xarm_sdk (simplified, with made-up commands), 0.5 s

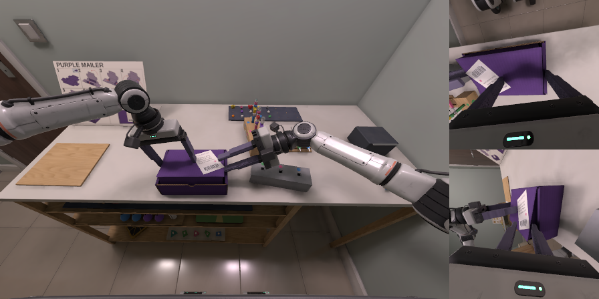R 474 0 896, -10 91 -40, -22 -41 -88, 40. L 499 170 878, 6 -16 -99, -1 99 -16, 115. Base. Head 0 48. Camera 148 0 1326, 67 0 -74, 0 -100 0
right.set_servo_cartesian([473.6, -0.3, 896.3, -114.4, 13.9, 0.2])
right.set_gripper_position(269)
left.set_servo_cartesian([498.5, 169.8, 877.9, -170.6, 3.2, -179.1])
left.set_gripper_position(761)
base.move(0.0, 0.0, 0.0)
head.move(0.1, 48.1)

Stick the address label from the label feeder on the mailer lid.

right.set_servo_cartesian([474.8, 2.6, 901.8, -114.2, 13.8, 0.2])
right.set_gripper_position(266)
left.set_servo_cartesian([498.5, 168.8, 875.0, -170.5, 3.2, -179.2])
base.move(-0.1, 0.2, 0.0)
head.move(-0.1, 48.0)
